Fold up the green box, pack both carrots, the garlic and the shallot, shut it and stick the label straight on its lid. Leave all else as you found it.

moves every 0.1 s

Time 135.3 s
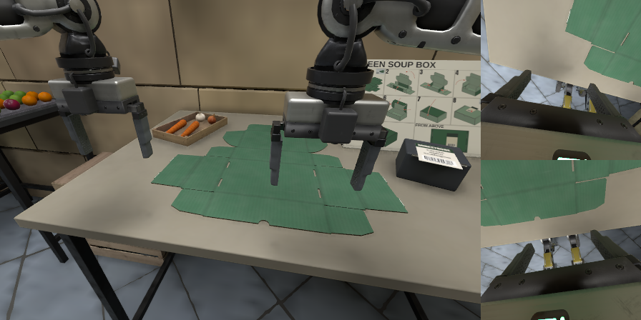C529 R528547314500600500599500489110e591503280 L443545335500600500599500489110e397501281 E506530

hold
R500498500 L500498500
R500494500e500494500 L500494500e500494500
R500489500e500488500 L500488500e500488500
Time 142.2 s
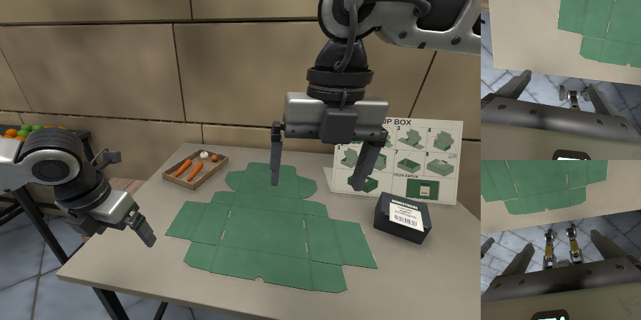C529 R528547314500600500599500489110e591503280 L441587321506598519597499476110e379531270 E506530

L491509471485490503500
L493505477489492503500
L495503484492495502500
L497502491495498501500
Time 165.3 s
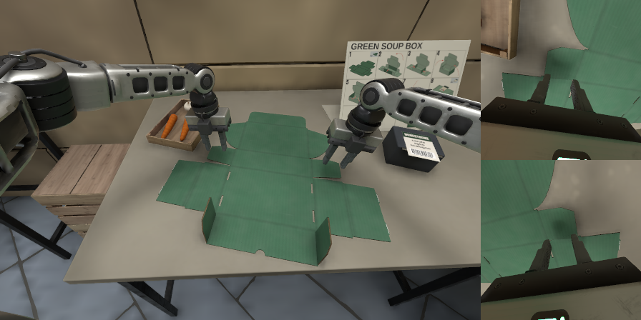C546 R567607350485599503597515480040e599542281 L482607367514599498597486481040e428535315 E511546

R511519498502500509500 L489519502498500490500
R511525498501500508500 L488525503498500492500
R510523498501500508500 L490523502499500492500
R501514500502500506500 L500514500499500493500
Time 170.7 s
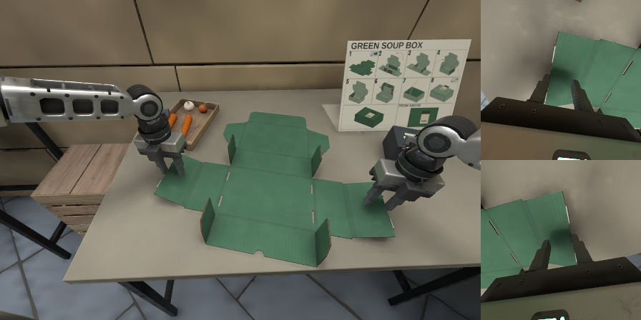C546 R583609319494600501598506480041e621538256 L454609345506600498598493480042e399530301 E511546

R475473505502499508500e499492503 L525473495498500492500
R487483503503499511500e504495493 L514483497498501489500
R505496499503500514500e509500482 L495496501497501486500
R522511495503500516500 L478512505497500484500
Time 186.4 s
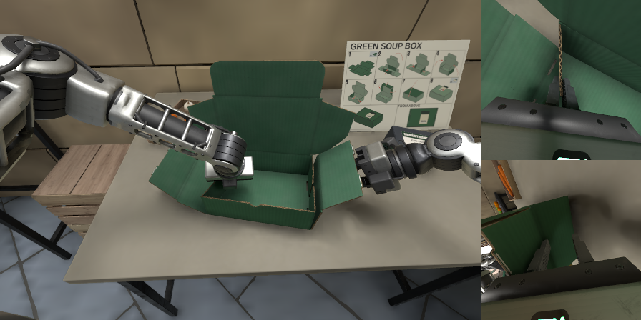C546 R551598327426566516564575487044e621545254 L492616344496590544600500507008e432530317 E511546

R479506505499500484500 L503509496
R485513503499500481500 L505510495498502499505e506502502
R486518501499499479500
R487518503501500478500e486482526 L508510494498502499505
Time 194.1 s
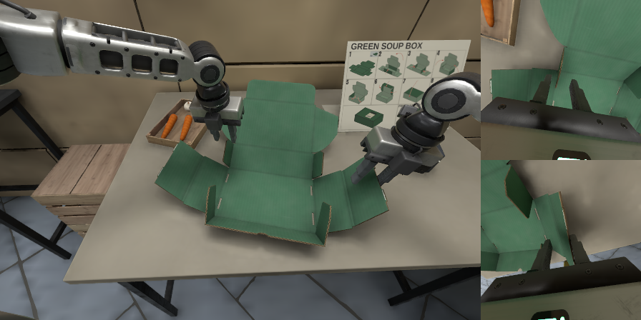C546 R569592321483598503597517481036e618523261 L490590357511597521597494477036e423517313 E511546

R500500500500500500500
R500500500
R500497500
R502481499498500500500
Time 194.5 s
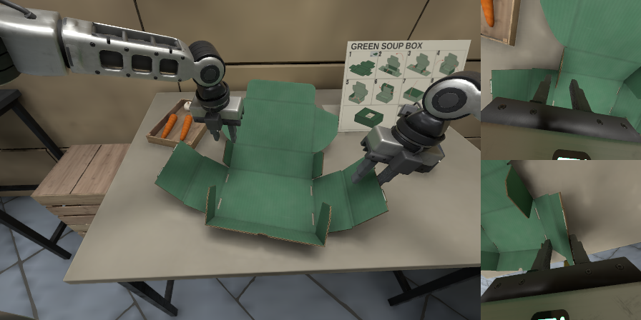C546 R569591321483599503597517481036e618522261 L490590357511597521597494477036e423517313 E511546

R502466497496500500500
R488472491491501499500e491485510
R472488486486501498500e482488523
R464501485484500498500e477494529
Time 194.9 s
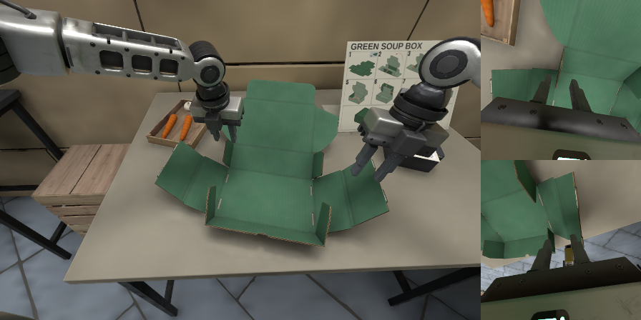C546 R562581317485598488597513478036e615517265 L490590357511597521597494477036e423517313 E511546

R463509484483500498500
R468520486483501499500
R475527491485501499500
R486519495491500499500
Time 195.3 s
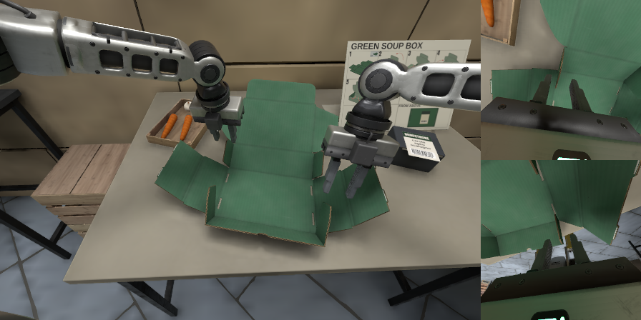C546 R549590312487593466597505476036e604521277 L490590357511597521597494477036e423517313 E511546

R495506498
hold
hold
hold
hold
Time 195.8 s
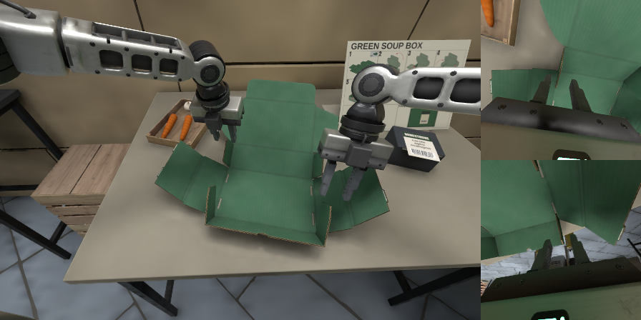C546 R549590311487593465597505476036e603522279 L490590357511597521597494477036e423517313 E511546

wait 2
R501501501
hold
R500500500
hold
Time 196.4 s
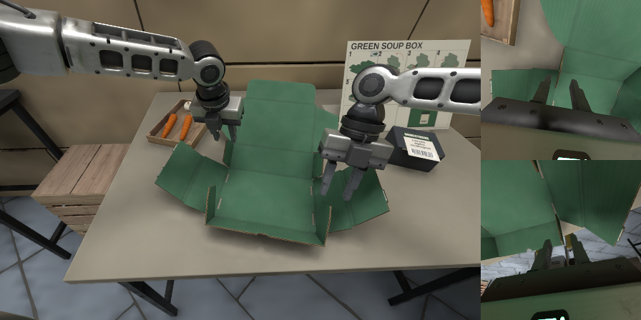C546 R549590312487593465597505476036e603522279 L490590357511597521597494477036e423517313 E511546

R499504499498500501500 L500504500
R499512497494500502500 L499512502
R498517495492501503500 L499518503501500499500
R497518493491501503500 L500519504501501499500
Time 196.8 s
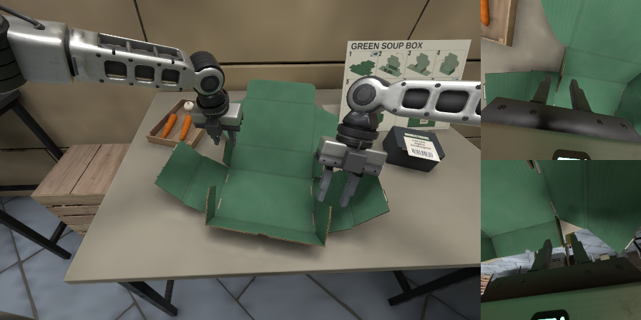C546 R548596310483589457597506475036e601525280 L490595358512597522597493477036e423519313 E511546

R497517491491500503500 L501518504
R496516490491500503500 L502518504
R497512491494501503500 L502514503501500499500
R499506495 L501507501
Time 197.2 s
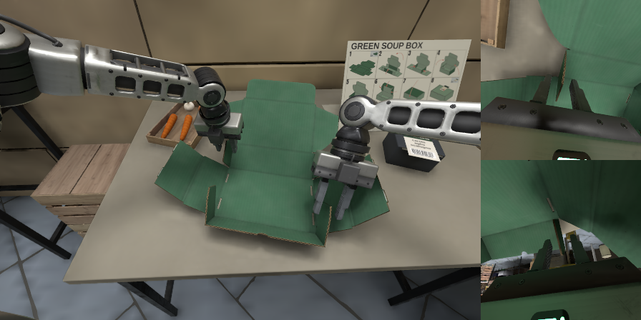C546 R547602306479583448596507473036e600532281 L491602359513597522597493476036e425524314 E511546

R500501499499500500500 L500501500
hold
R500500500500500500464 L500500501500500500464
hold
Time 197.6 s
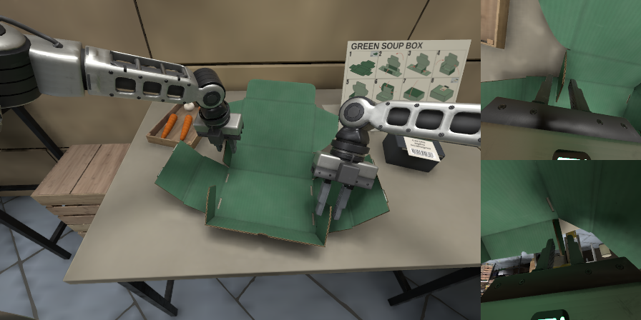C546 R547602306480583448596507473010e600532281 L491602360513597522597492476016e424524314 E511546

hold
hold
hold
hold
R498501505499496496505e488496508 L503500496506497504505
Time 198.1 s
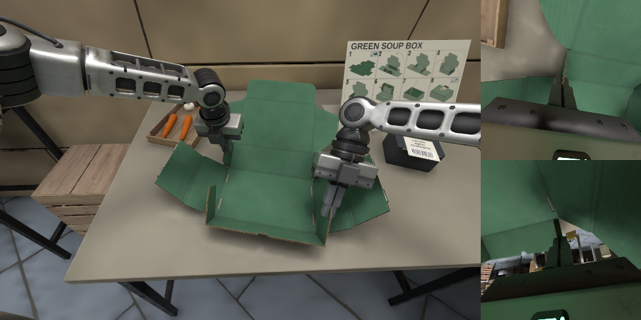C546 R547602306480583447596506474002e600532281 L491602360512596523597493477002e425524314 E511546

R497503510500493493500e478494516 L505500493511493508500
R499507517505495494500e483496512 L505500491513492509500
R503512523511498496500 L505501490513492508500e520491503
R504516524514500497500 L505501490513492507500e522491503
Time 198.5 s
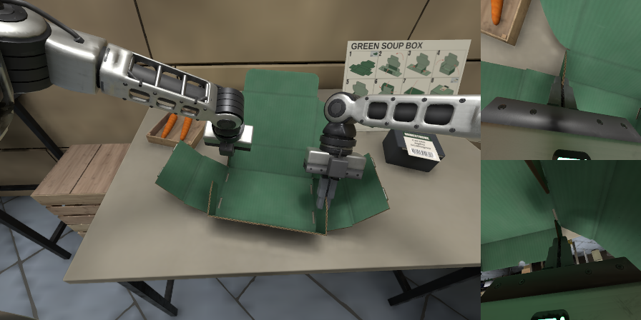C546 R547604314491587452598500482003e593530286 L493602356495589544599510490002e432520316 E511546

R504520522515501497500 L505502491514492505500
R503520516515501497505 L504502490515494503500
R502518510515501497500 L502503489515495501500
R501517504515501497500 L500505485509496497500
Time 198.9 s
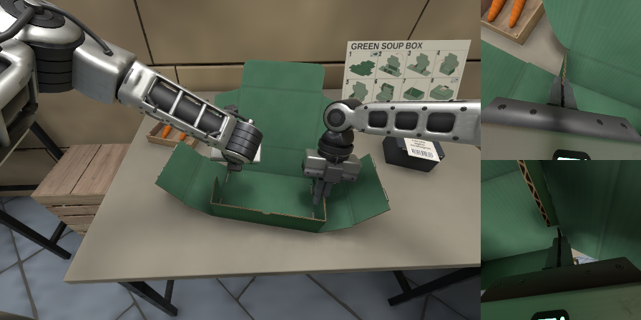C546 R548611320494595471598500481003e594530285 L494603352487577563599514503003e440520317 E511546

R500516502514501497500 L498508482502497494500
R500515501513501497500 L498512481498497493500
R499514500513501498500 L498516482497498492505e491509500
R500510500509501499500 L498517485496499492500e489509500
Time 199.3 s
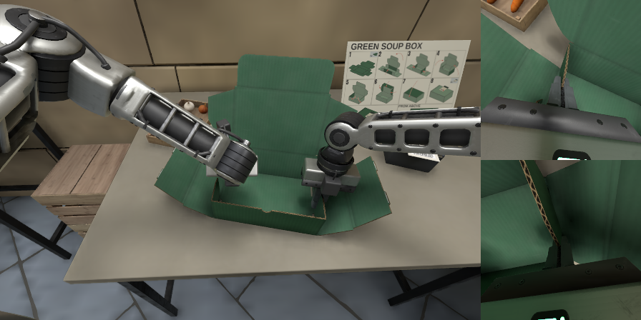C546 R548615320498599489598500481003e597529283 L493607345492577563600505506003e438523317 E511546

L499518488494499493500e489509499
R499505499501500500500 L500517492492499495500e493509499
L500515496491500497500e492507499
L500513498491500498500e494502500
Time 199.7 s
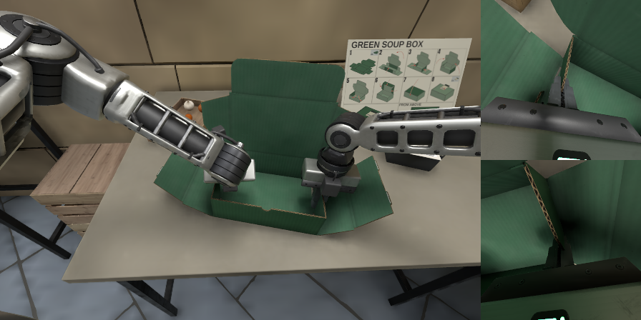C546 R548614321498599490598500481003e598528283 L493611342496583556600501507003e436525317 E511546

L500514497490500498500
L499516498490500499500
L499517498490501500500
L499518497490501500500
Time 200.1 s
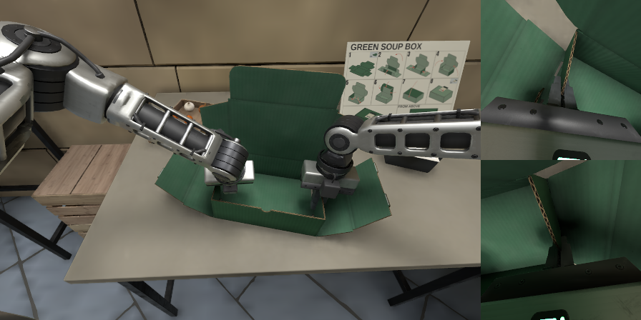C546 R548616321498599490598500481003e598529283 L493615341497589546600499507003e434527317 E511546

L499517497490501500500
L499515497
hold
hold
hold
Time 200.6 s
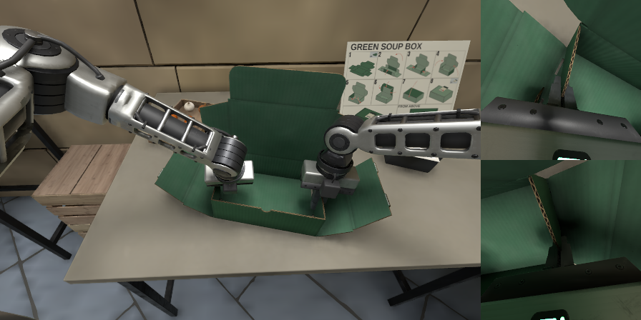C546 R548616320498599490598500481003e598529283 L493617340498591541600499507003e434528317 E511546

R500501500500500500519 L499507500500500500500
R501494501 L499506500503500500500
R502474503 L499505501505501501500
R501454505 L499504501506501501500
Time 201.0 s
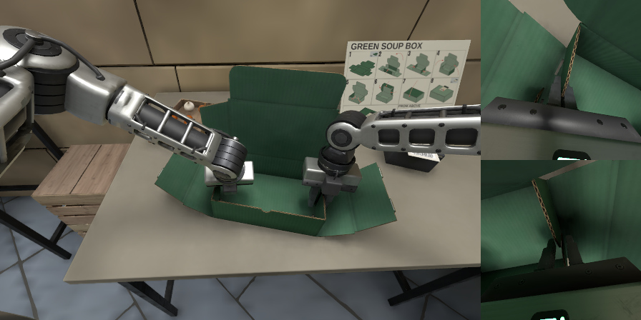C546 R548611321498599490598500481022e598527282 L493617340498590543600500506003e434528317 E511546

R501446506e504473494 L499504501
R503447505500500501500e505474492
R512452503501500504500e515479483
R524459499502500508528e526486473
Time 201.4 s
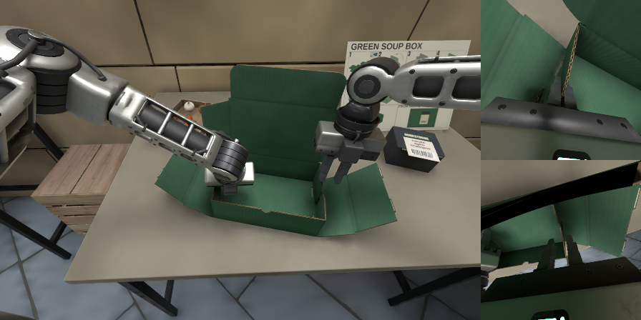C546 R551588323495600491598503481022e603516278 L493617341497589545600500506003e435528317 E511546

R536469496504501511500
R544479494505501512500
R549490494505501513500
R550498495504501513500
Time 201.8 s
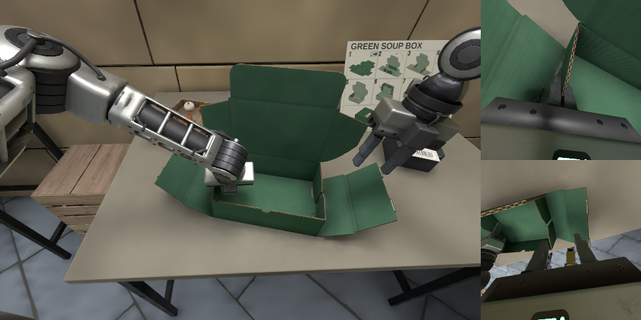C546 R569578320477597498596522480050e618517260 L493617341497589545600500506003e434528317 E511546

R550507494504501513500
R546515494505501513500e517516465
R538527494505501513500e512517472
R527539496505501512500e507518483
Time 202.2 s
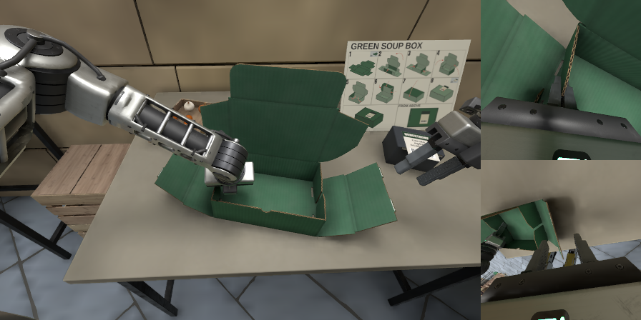C546 R588584318458591506589542481050e626525245 L493617341497589545600500506003e434528317 E511546

R510547499505501512500
R497547501504501511500
R494530501503500506500
R497510501501500502500
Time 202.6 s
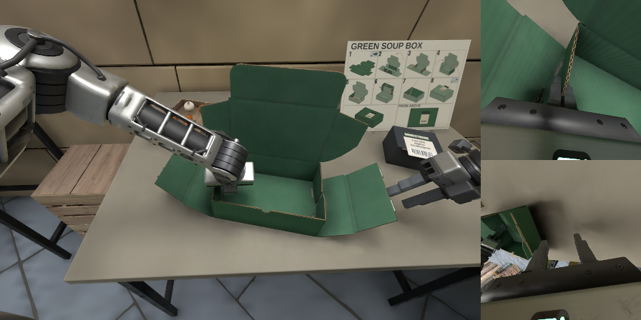C546 R590602317445583511581556483050e626533243 L493617340497589545600500505003e434528317 E511546

hold
R500500500
R499501501500500501513
R492502502501500506500 L499504500504500500500
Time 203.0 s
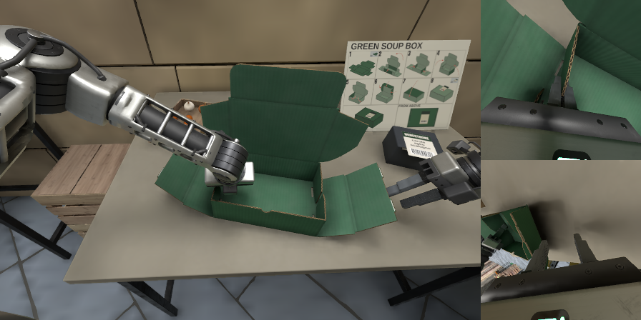C546 R590602317444582511581557483061e626533243 L493617341497589545600500506003e434528317 E511546

R485502503503500512514 L499503500506500500500
R483503503504500515500 L499503500507500500500
R484503504503500515500 L499503501506500500500
R489502503502500510500 L499505501505500500500
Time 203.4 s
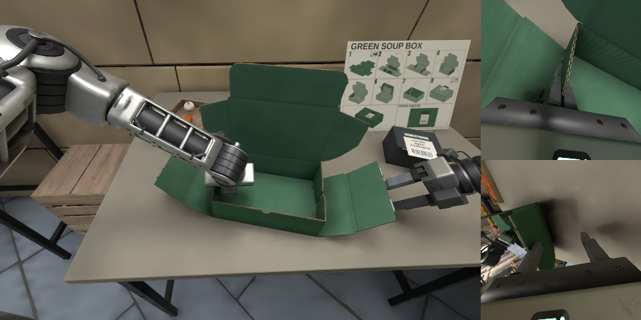C546 R583603319429569515568572486075e626538244 L493616341497587549600500505003e435528317 E511546

L499505500
Le503503501
hold
hold
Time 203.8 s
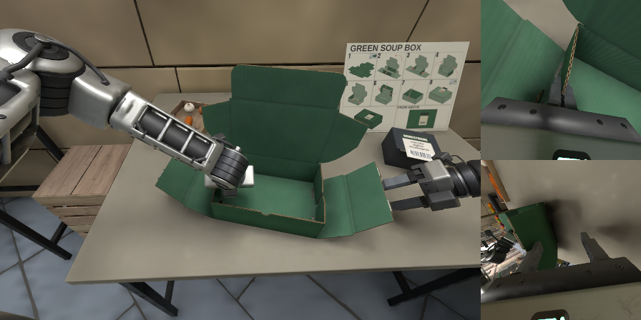C546 R582605319427567516565575487075e625539245 L493617341497586551600500505003e435529317 E511546

hold
hold
R500500499
R499500499
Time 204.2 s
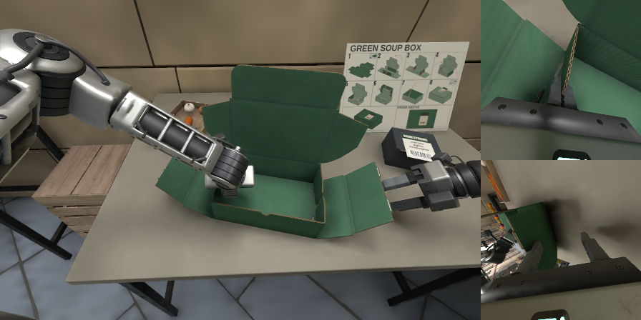C546 R582605319427567516565575487075e625539244 L493617341497586551600501505003e435529317 E511546

hold
hold
hold
R488497503501500505509
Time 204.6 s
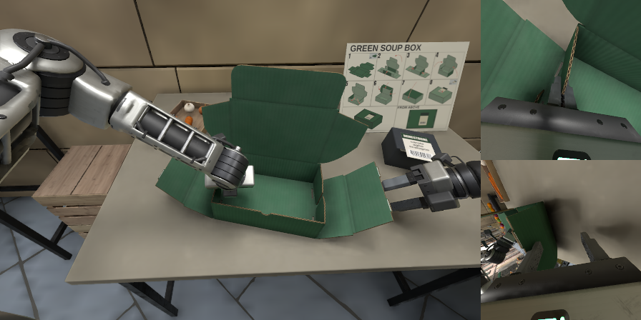C546 R581605319427566516565575487075e626539244 L493617341497586551600501505003e435529317 E511546

R475494505501500509510
R469496506501500509500
R469500507501500507495
R468503507501500505500
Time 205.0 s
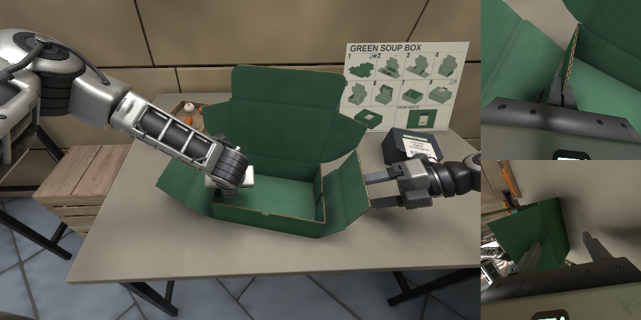C546 R568604322419556517555583488080e624542247 L493617341497586551600501505003e435529317 E511546

R470504506501500503495
R473498506500500499500
R479493504499500495495
R488493503
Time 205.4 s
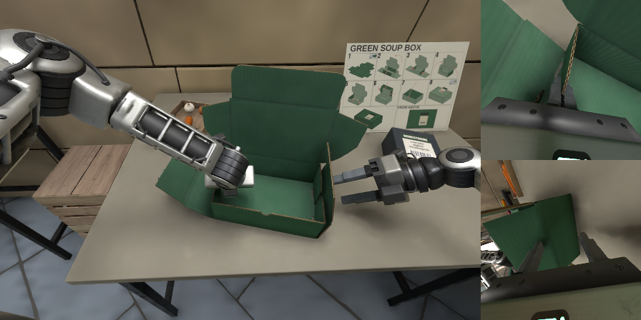C546 R557602324420558517557581488071e622543251 L493617341497586551600501505003e435529317 E511546

R496497501500500499495
hold
R500500500500500500495
hold
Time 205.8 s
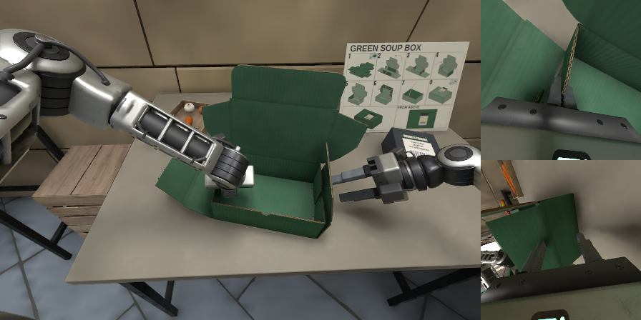C546 R557602324421558517557581488061e622542251 L493617341497586551600501505003e435529317 E511546

R500500500500500500495
hold
hold
R495495500500500498500
